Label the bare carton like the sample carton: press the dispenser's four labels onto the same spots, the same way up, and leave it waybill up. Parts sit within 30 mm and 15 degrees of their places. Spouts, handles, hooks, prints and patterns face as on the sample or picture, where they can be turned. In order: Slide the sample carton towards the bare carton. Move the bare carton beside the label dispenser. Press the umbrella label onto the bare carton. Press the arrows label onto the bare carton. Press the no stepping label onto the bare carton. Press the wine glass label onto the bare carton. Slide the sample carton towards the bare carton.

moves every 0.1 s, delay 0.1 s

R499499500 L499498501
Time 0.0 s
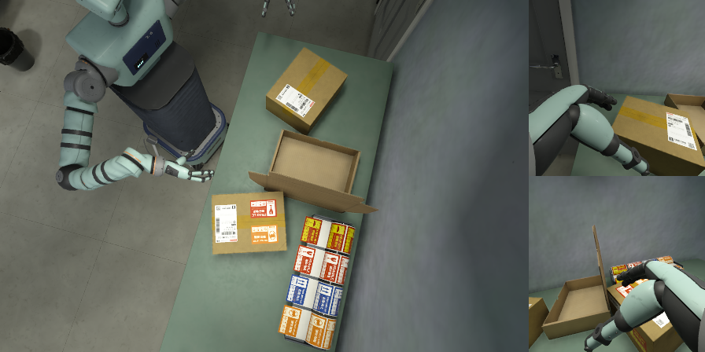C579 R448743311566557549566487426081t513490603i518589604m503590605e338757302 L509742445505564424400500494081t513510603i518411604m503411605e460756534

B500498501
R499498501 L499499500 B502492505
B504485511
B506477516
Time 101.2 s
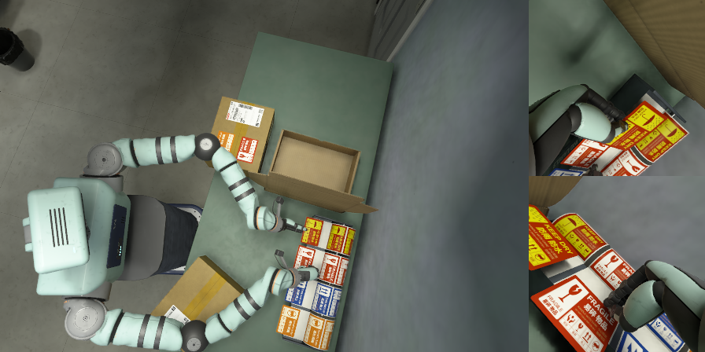C579 R539792227520597513598480492000t508533598i517535603m501543606e445754180 L532788260596510473509401497000t515461602i521456606m504453607e449748325

R472466492497484501500t501490502i501506502m501500500 L444489496504499501500t501488494i495510496
R466461490497481500500t501491502m501500500 L445481501502500501500t502488495
R463461489497479499500t501492501m501500500e485481461 L451472505t503488495m500503499
R464464490497479498500t501497501 L456464507498500500500i500509497
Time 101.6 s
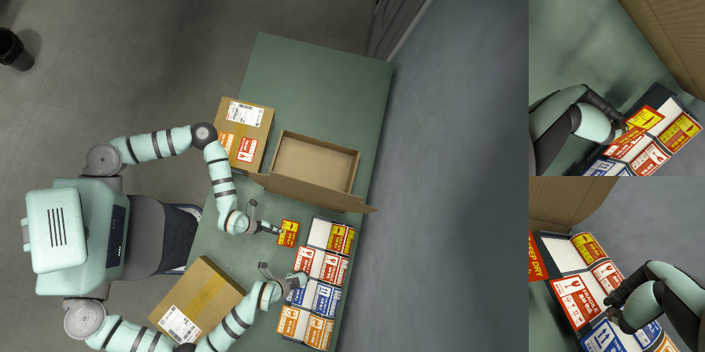C579 R526778223518597513597480517002t508526600i518537604m502543606e442749166 L510782259596512473510401493000t513463603i517456606m503453606e448743333

R466468491497481497500t502500501 L460458507497500500500
R468473492497484496500t502501502m500499499 L464458506498500500500
R472476493497486496500t502502502 L468462505498500499500i498507497
R478482495498489497500t502500501i500502501m500498499 L475472504
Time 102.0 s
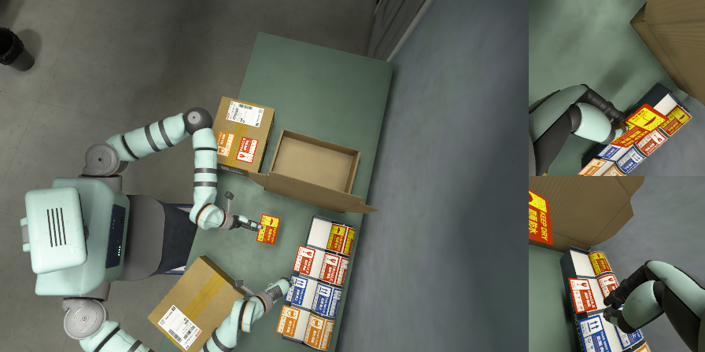C579 R512765218520597513587476543003t510525602i518538604m503542606e434742151 L493764262596510473510401496000t514463603i519456606m502453607e445732341

R485488497499492498500t502506499i499498499m501497498 L483483502499499499500
R492493499t502512497i499494498m501495498 L491492501
hold
Rt501504499i500497499m500499500
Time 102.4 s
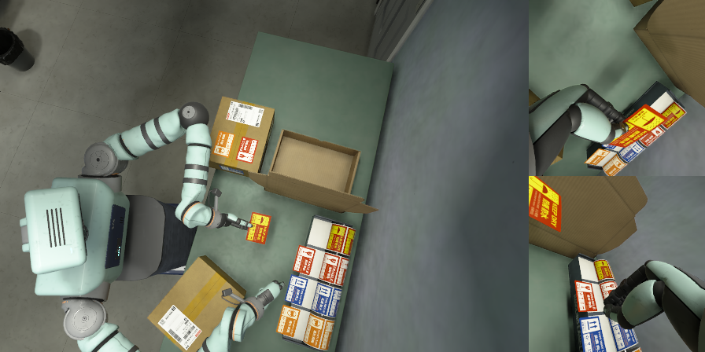C579 R507760217522597514582474551000t512530602i517537604m504539604e430740146 L486758262596509473508400498000t513463603i518456606m502453607e444726342

Rt501497501i500502501m500502501
Rt501499502i501506502m500503501
Rm500503501
Rt500501501 L498498501
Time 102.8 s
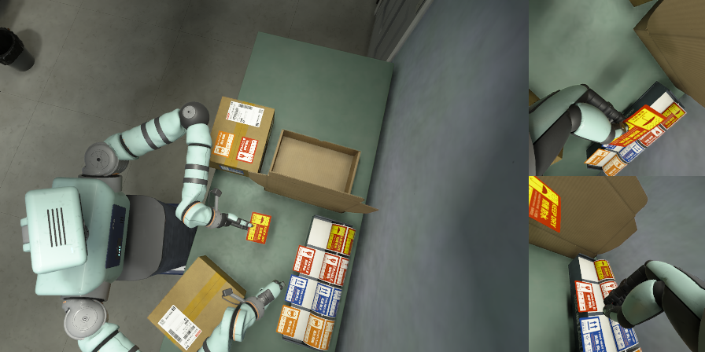C579 R507760217522597514582474551000t512528603i517539604m504540605e430740146 L487758262596509473508400498000t513463603i518456606m502453607e444726342

R499499500t500503501i500503501 L497498501
Rt500503500
Rt501504500
Rt501505500
Ri500501500
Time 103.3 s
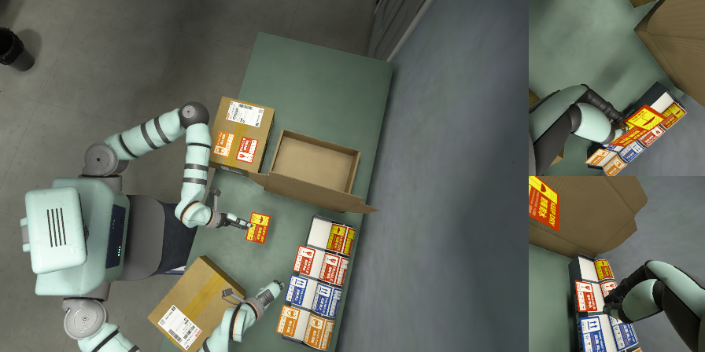C579 R507760217521597514582474551000t512531604i517541605m504542605e430740146 L486758262596509473508400498000t513463603i518456606m502453607e444726342

Rt501505500 B498500499
Rt501503499i500498499m500499500 B491498497
Rt501505498i500498499 B479495493
Rt501504498 B467493489
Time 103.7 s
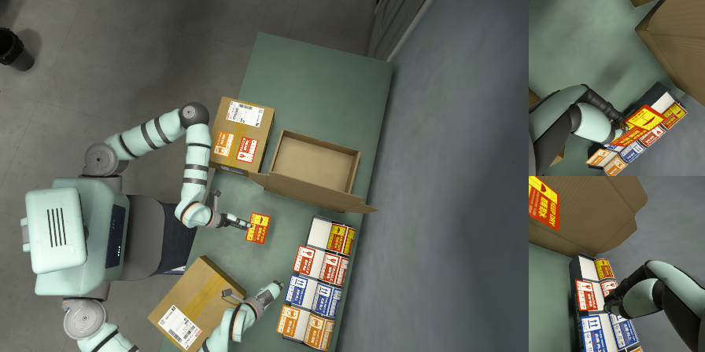C579 R506761216521597514583475551000t512533605i517541605m504542605e428740145 L486759262596509473509400498000t513463603i518456606m502453607e442726342

Rt501505498m500499499 B456492485
Rt501505499 B448490482
B442489480
B440488480
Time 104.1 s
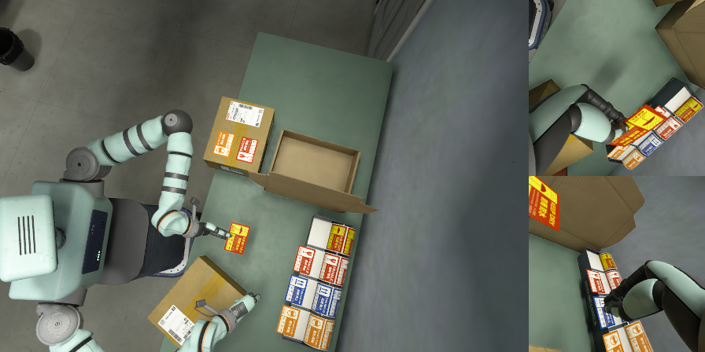C579 R485760207522597513584474547000t512533604i518540605m503541605e404739138 L466758253595508469508400497000t513463603i518456606m502453607e428725335

B440488479
Rt501504498 B442489480
B447490482
B454491484
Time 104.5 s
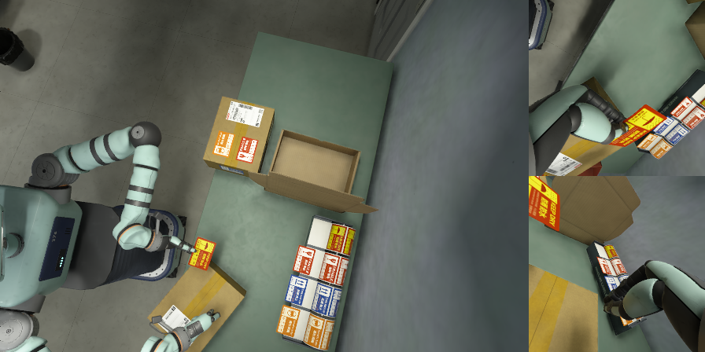C579 R454760194523597512587474541000t512533605i518540605m503541605e370740132 L439758241592509463508400497000t513463603i518456606m502453607e406726326

Ri501500500 B464493487
B475495492
B487497496
Ri500501500
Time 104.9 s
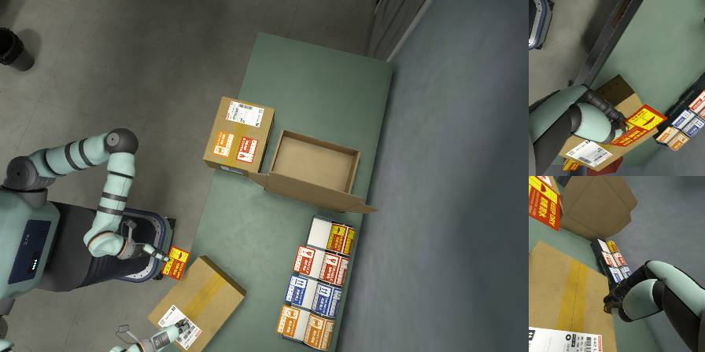C579 R435760187524597511589474538000t512533604i518539605m503541605e349740129 L421758235591508459508400496000t513463603i518456606m502453607e392726321

hold
hold
hold
hold
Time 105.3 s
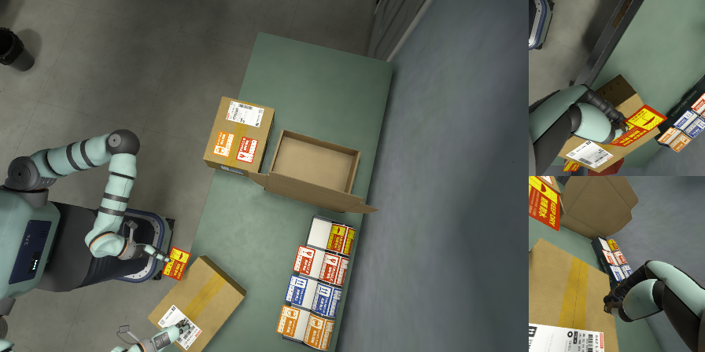C579 R436761187523597511589475538000t512533604i518540605m503541605e348740128 L422759235591509459508400496000t513463603i518456606m502453607e391726321

hold
hold
hold
R501504501501500498500 L493508491499503499500
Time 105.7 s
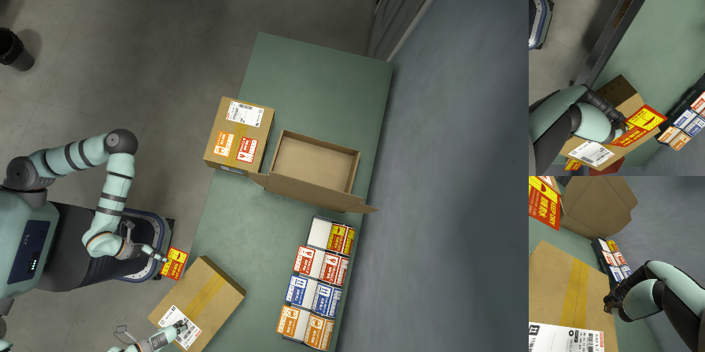C579 R434760187524597510589474538000t512533604i518540605m503541605e348740128 L421758235591509459508400496000t513463603i518456606m502453607e391726321

R499507501501499496500 L485517479499505498500
R499511501502499495500 L481523467499507497500
R500513502503499495500 L478527460498508497500
R500514502503500494500 L468524462497509497500
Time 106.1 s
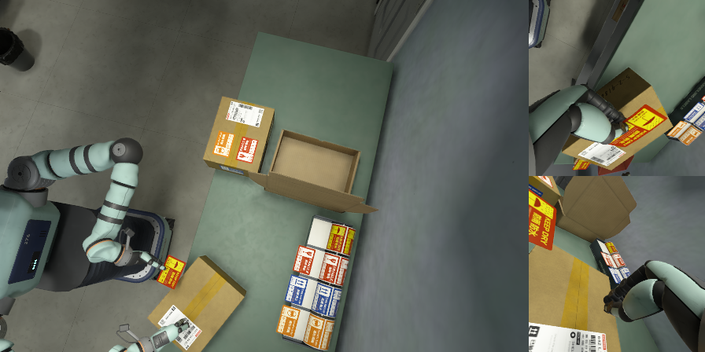C579 R435764188528595512587469538000t512533604i518540605m503541605e346743127 L416765226588506453505400497000t513463603i518456606m502453607e394731313

R500514502502500494500 L457518470497510497500
R499514503502499494500 L452520483497509497500
R499514503502500494500 L456526495498507497500
R500511503502500495500 L477536502499505498500
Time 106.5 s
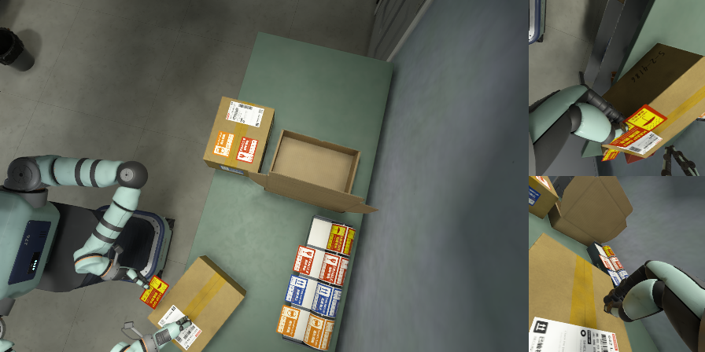C579 R436771188536592517584460537000t512533604i518540605m503541605e344750126 L399775212581500441500400501000t513463603i518456606m502453607e395741299

R500507503501500497500 L498542505499504499500
R500504502500500498500t500503499 L507534505
L507522505
L503510503
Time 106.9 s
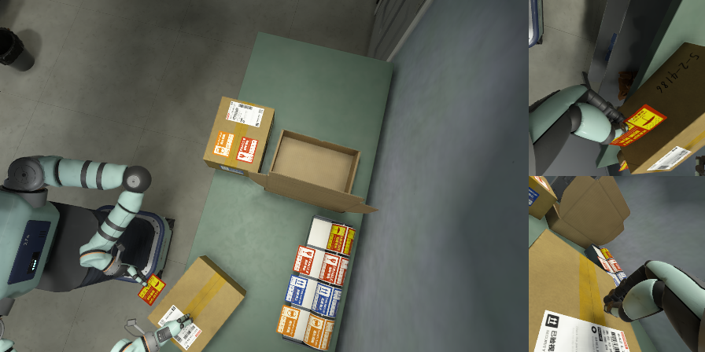C579 R436775189541589518582455536000t512533604i518540605m503541605e342755126 L395792213578497437498400503000t513463603i518456606m502453607e393753300

L500501501500500499500
hold
R499499501
hold
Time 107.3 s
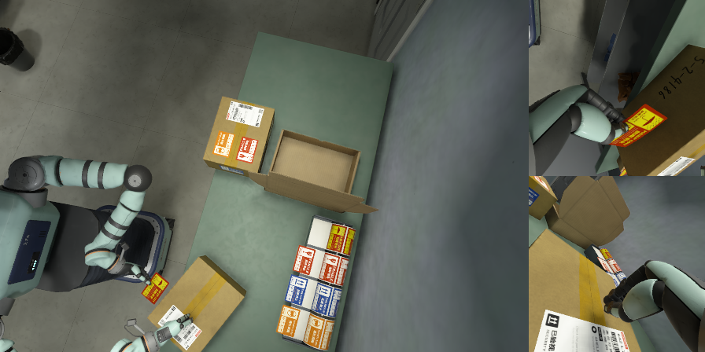C579 R436775189541589518581455536000t511533604i518540605m503541605e342755126 L396794213577496437497400502000t513463603i518456606m502453607e393755300

hold
Rt501504499
R499498502 L500498502
hold
hold
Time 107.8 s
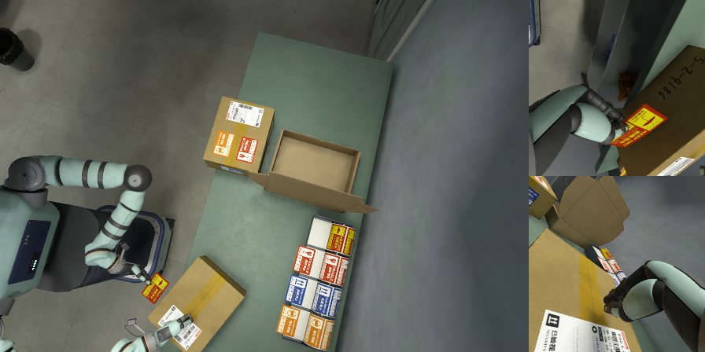C579 R436775189541589518582455536000t511533604i518540605m503541605e342756126 L396794213577496437497400502000t513463603i518456606m502453607e393755301

R499499501
hold
L500498499499500501500
R499499501 L502498497497500503500
R499500501 L505498495494501505500
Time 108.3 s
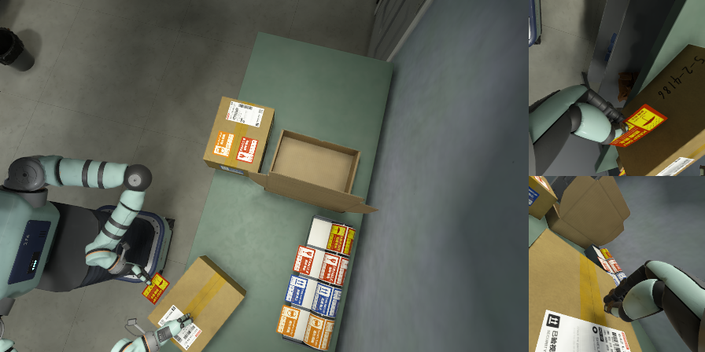C579 R436775189541589518582455536000t511533604i518540605m503541605e343756126 L397794213577497437499400504000t513463603i518456606m502453607e393754301

R499502501 L507499492491501508500
R499503501 L508503492493500508500
R499504501 L506510494497500505500
R499503501 L506513495500500503500
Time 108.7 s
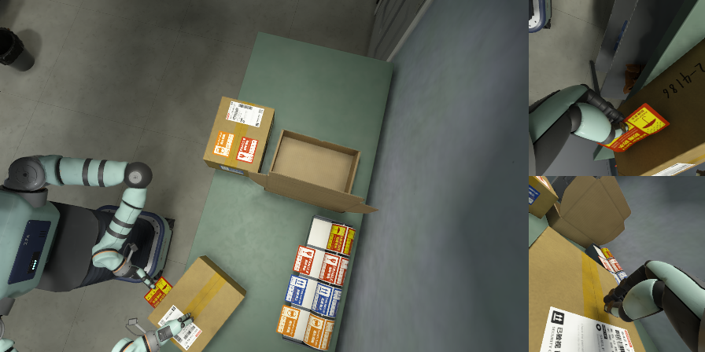C579 R436777189541589518582455536000t511533604i518540605m503541605e342756126 L400796210578498437509401514000t513463603i518455606m502453607e393755303

R499503501 L506513494502500503500
R499502501 L507511494503501503500
R498501501 L508508494503501503500
L508504494503500503500
